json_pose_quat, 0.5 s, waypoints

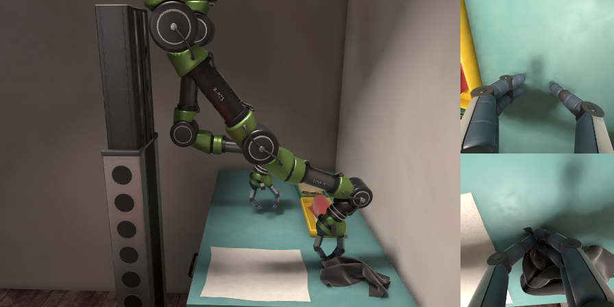R 528 -129 818, 2 1 -100, 100 0 2, 0, tips 0 -9 146, 12 3 147, -12 3 147. L 344 222 837, 24 0 -97, -97 0 -24, 39, tips 0 29 145, 12 -27 147, -12 -28 147. Base. Camera 275 -1239 1491, -5 96 -28, 100 5 -1
{"right": {"position": [0.528, -0.129, 0.818], "rotation": [0.005, 0.708, 0.706, 0.009], "gripper": 0.000, "thumb": [0.000, -0.009, 0.146], "index": [0.012, 0.003, 0.147], "middle": [-0.012, 0.003, 0.147]}, "left": {"position": [0.344, 0.222, 0.837], "rotation": [0.085, -0.701, 0.703, -0.086], "gripper": 0.039, "thumb": [0.000, 0.029, 0.145], "index": [0.012, -0.027, 0.147], "middle": [-0.012, -0.028, 0.147]}, "base": [0.000, 0.000, 0.000]}

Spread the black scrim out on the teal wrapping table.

{"right": {"position": [0.526, -0.128, 0.834], "rotation": [0.006, 0.708, 0.706, 0.009], "thumb": [0.000, 0.017, 0.131], "index": [0.012, -0.016, 0.137], "middle": [-0.012, -0.016, 0.137]}, "left": {"position": [0.344, 0.221, 0.856], "thumb": [0.000, 0.028, 0.145], "index": [0.012, -0.028, 0.146], "middle": [-0.012, -0.027, 0.147]}}
